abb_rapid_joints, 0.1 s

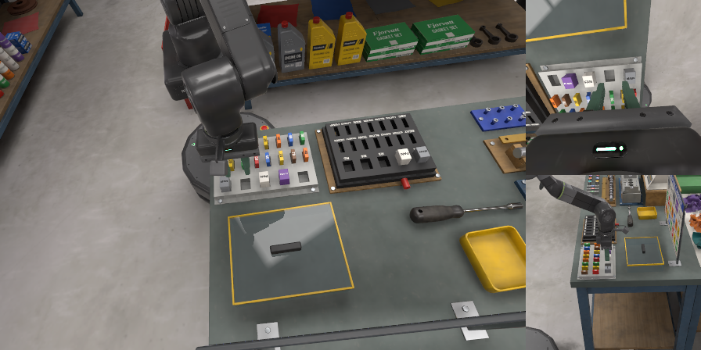R joints -12 43 81 0 56 19, 592 50 82, 0 0 -100, -12 -99 0, 32. Torso joints 471. Base. Camera 926 81 588, -52 3 -86, 21 97 -9
MoveAbsJ [-12.3,43.0,80.5,0.2,56.5,19.1], vmax, fine, tool0;
g_MoveTo 31.7;
Set_torso [471.3];
Set_base [0.0,0.0,0.0];

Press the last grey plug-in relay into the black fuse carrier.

MoveAbsJ [-9.3,43.3,81.9,-0.1,54.8,16.4], vmax, fine, tool0;
Set_base [0.1,0.0,0.0];
